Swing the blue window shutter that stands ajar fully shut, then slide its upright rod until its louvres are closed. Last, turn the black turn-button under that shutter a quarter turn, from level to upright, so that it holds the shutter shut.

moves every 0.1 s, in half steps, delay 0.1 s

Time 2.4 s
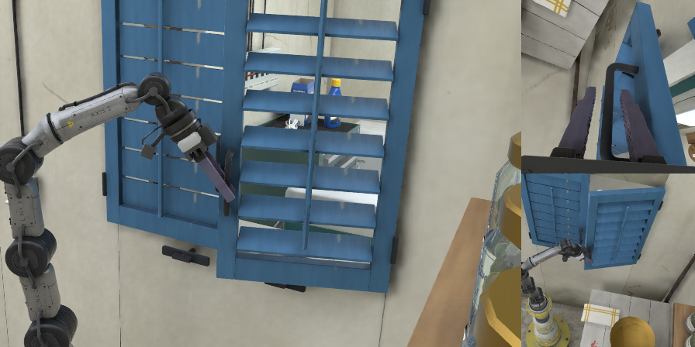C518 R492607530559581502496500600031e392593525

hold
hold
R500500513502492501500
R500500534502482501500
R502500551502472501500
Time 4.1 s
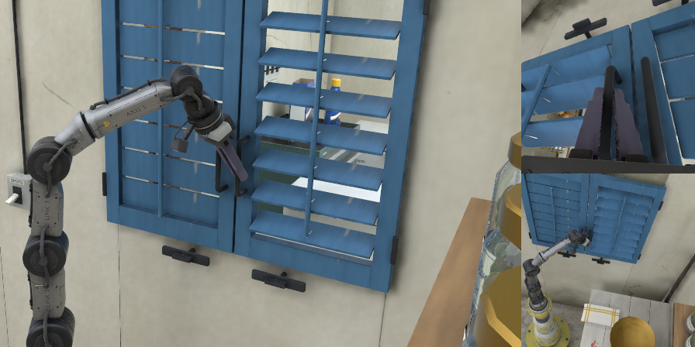C518 R496607561544583534439500579012e407592526

hold
R502500504500498500515
hold
R502502501500500500500
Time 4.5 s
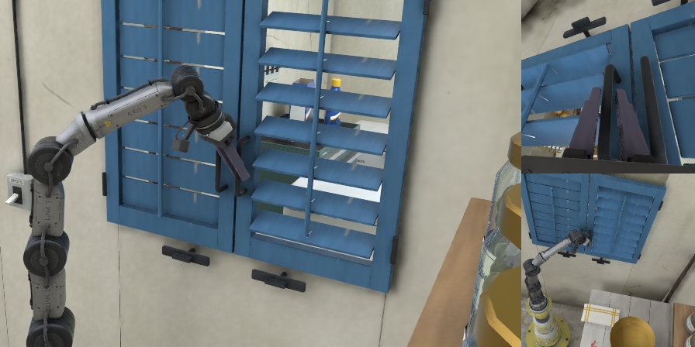C518 R496607561544583535438500578025e407592526

R500500500
hold
R486502486500502500500
R462506464500506500504
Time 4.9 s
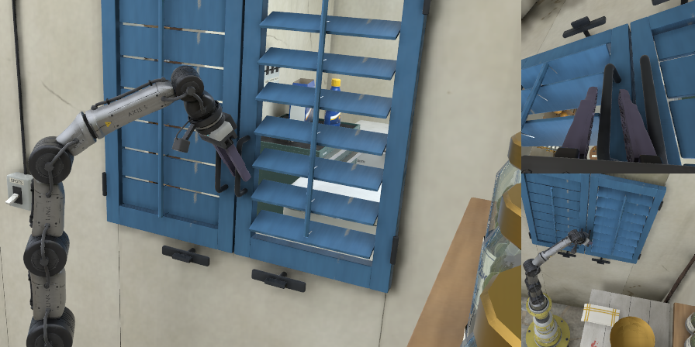C518 R496607561544583535438500578027e407592526

R479508444498512496500
R525514432497518495500
R568518439497520495500
R595516457497518495500
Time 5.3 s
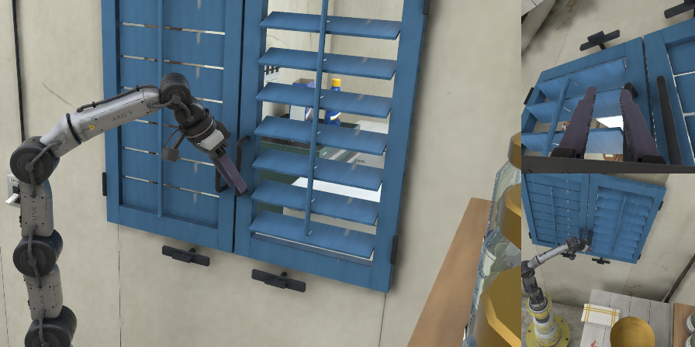C518 R497609549550582529446503584031e400592525

R608514475499514494500
R612512486502512494500
R603512497505510494500
R590512507508506494500
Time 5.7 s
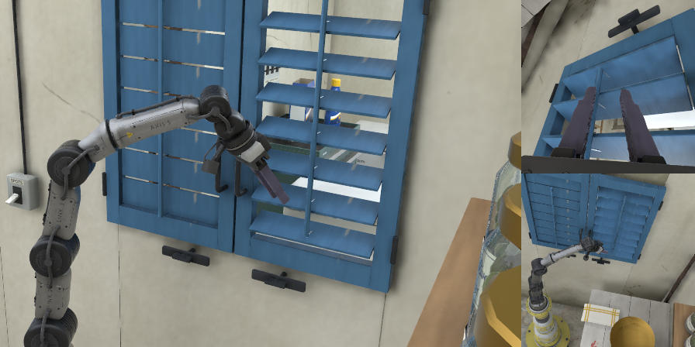C518 R517612544555580524454504589031e417593526

R568508512508504494500
R547506512507502495500
R526504509505500497500
R509502505
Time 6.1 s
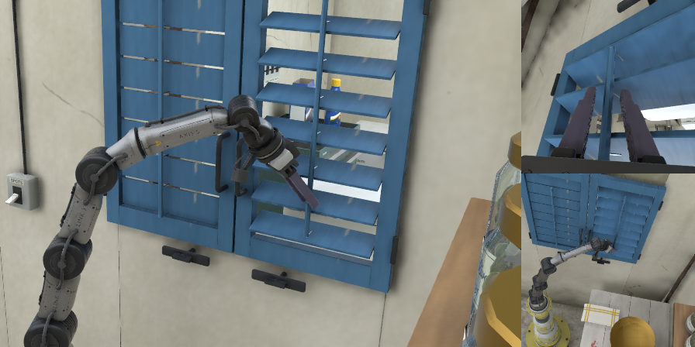C518 R533614547558577527457501591031e430596527

R502500501
hold
R500500500500500500469
hold
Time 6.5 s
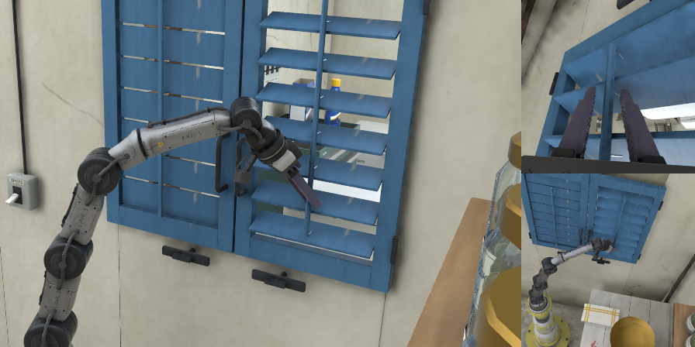C518 R534614547559576527457500590031e430596527

hold
hold
hold
R500510500
R500524500
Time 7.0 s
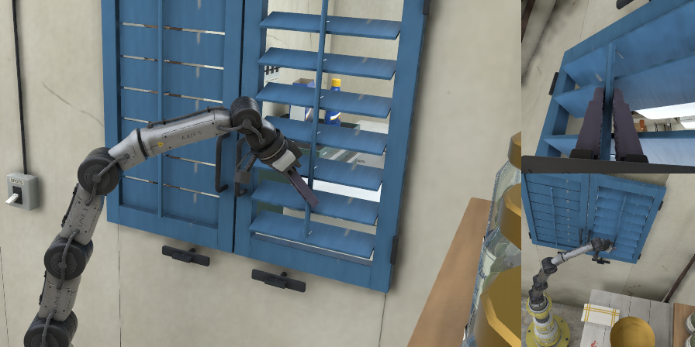C518 R534614547559576528457500590011e430596527

R500540500
R500546500
R500542500
R500536500
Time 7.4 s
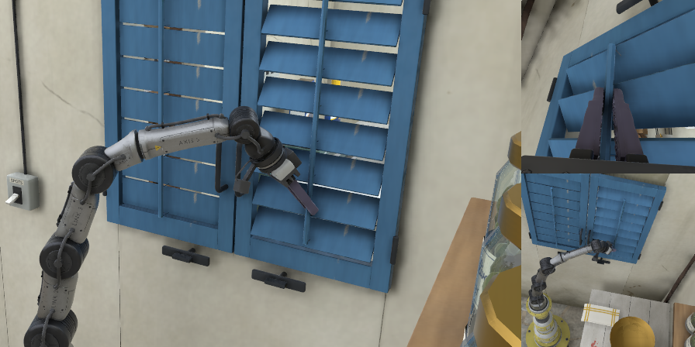C518 R534620547559576528457500590011e428596526

R500524500
hold
R500510500
hold
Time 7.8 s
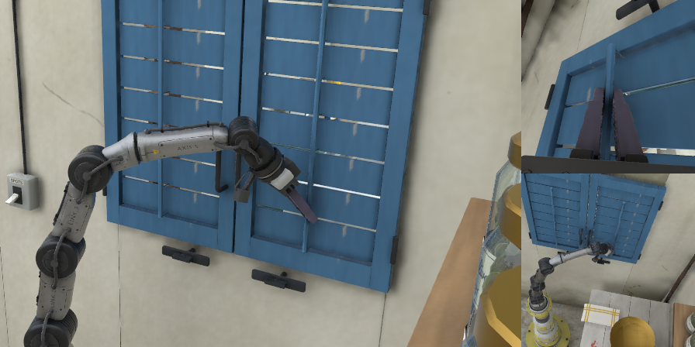C518 R534623547559575528457500590011e426595526

R500510500499500502521
hold
hold
hold
hold
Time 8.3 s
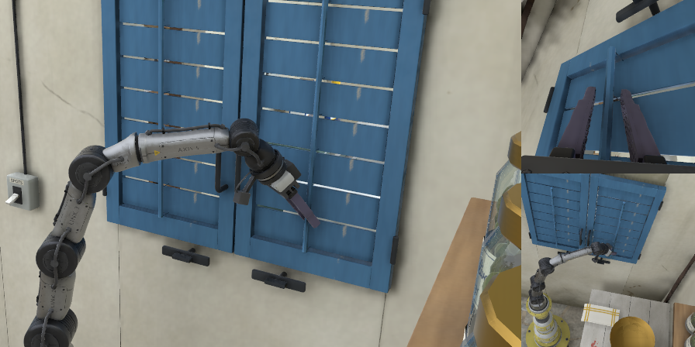C518 R534625547559576527457500590032e426595526

R484504492494500501500
R458510476486502501493
R438528472483498502500
R426556483487492503472
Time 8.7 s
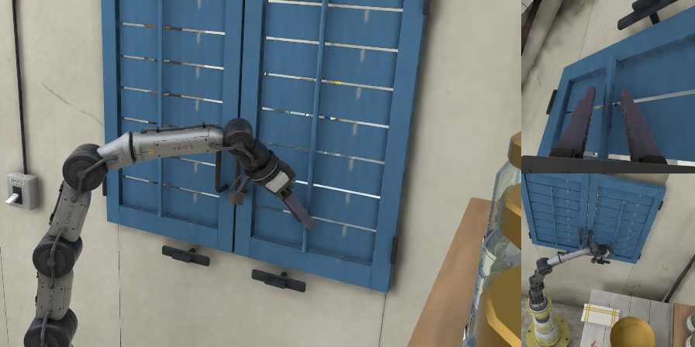C518 R530626545559577523458505591028e422594526

R426574502493486502500
R431580518497480503500
R442584535503476505500
R455586548508474506500
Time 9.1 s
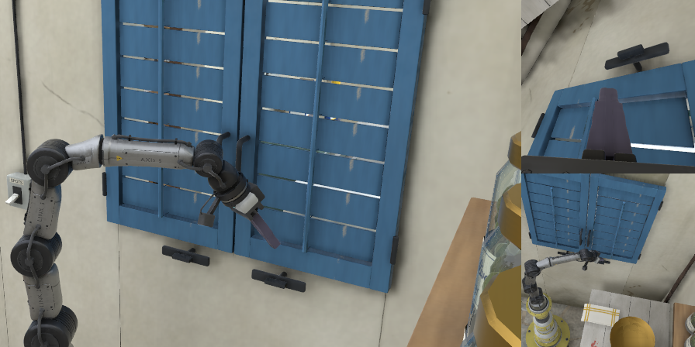C518 R514640544556580524449510585000e406593525

R469576557508474506500
R485560560508478506500
R494540552506484505500
R496526536503490505500
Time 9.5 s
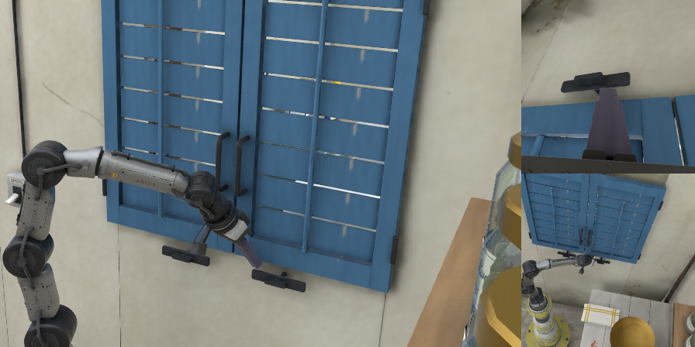C518 R507656556547580538434503575000e406594526

R498512522
hold
hold
R500500500
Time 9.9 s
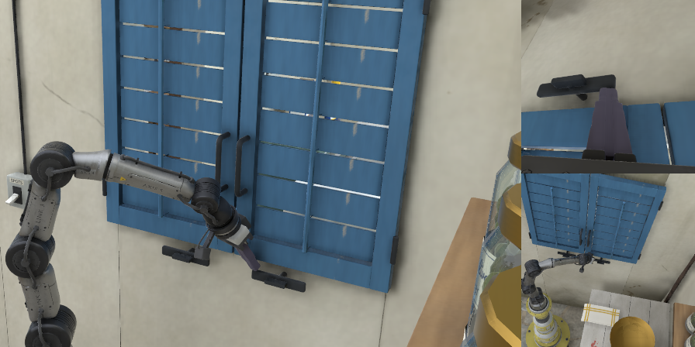C518 R506660561543581541431500572000e409594526

hold
R502502501
R500512503
R501526508
R503540513
R509546515
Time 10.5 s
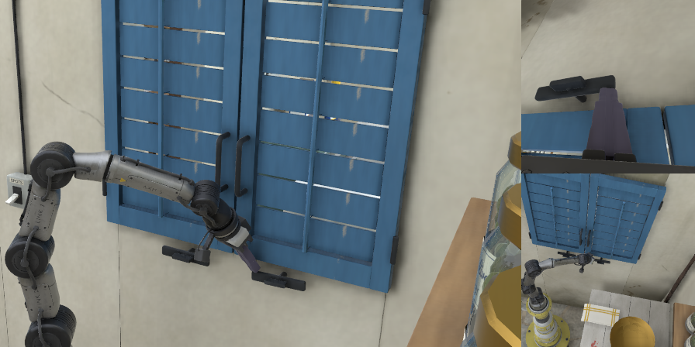C518 R506661561543580541431501572000e409595526

R518554507
R527556499502498501500
R538550492
R541538487
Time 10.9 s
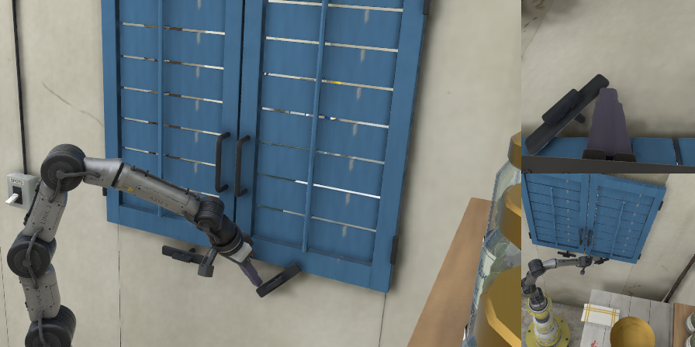C518 R509672562543581541431500572000e414596527

R536524488
R527514489
R518508491
hold
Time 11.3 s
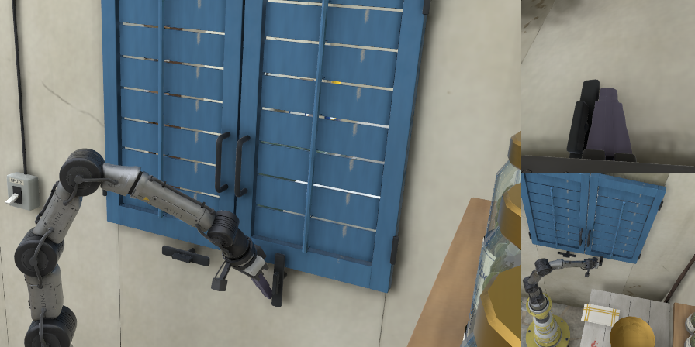C518 R515676560542581542430500571000e422598527

hold
R507504495498504499500
R490488481498512499500
R467470465497520500516
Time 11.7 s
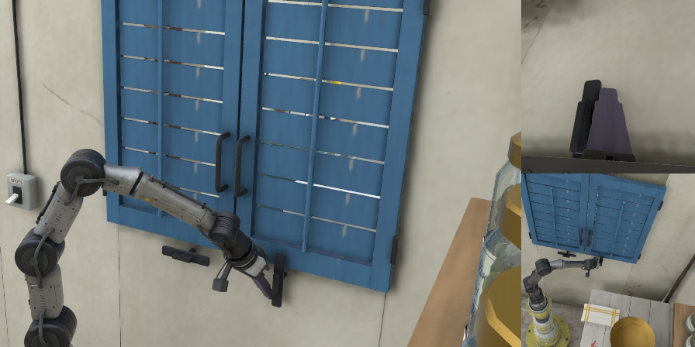C518 R515676559542581542430500571000e422598527

R448448447497528500500
R438444449499528502535
R442452455497526503500
R451460462497524503500
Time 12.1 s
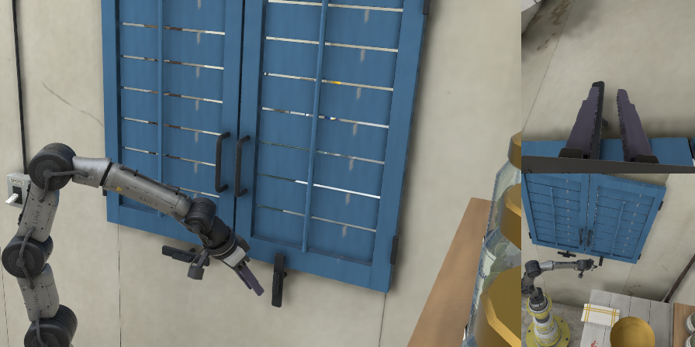C518 R506668551548581533443500582030e406595525

R471476479499514502500
R489492494
hold
hold
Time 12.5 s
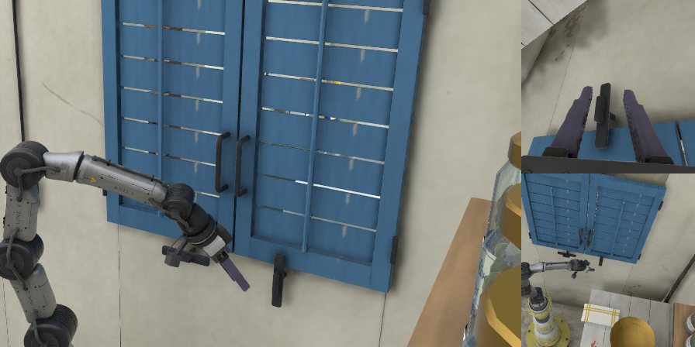C518 R499662545551582527453500588040e396594525

hold
hold
hold
hold
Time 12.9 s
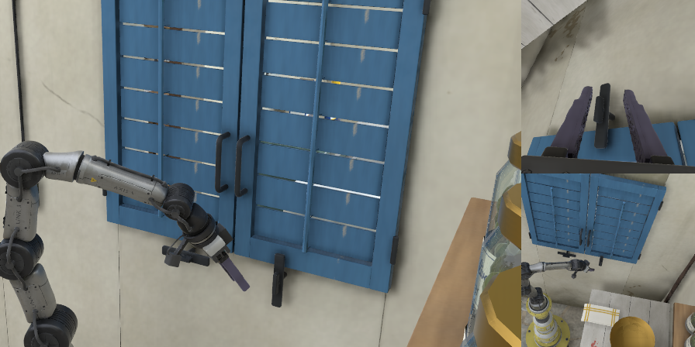C518 R499662546551582527453500588040e396594525

hold
hold
hold
hold
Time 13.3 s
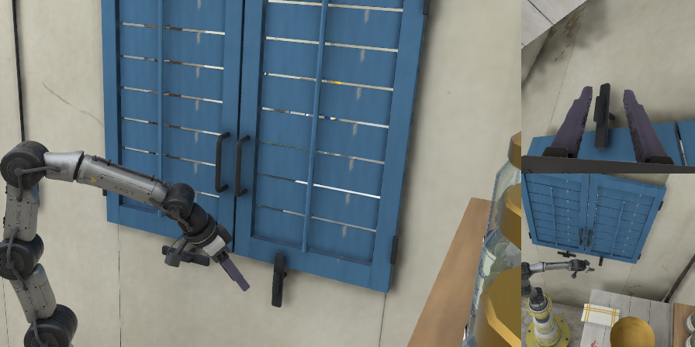C518 R499662546551582527453500588040e396594525

done
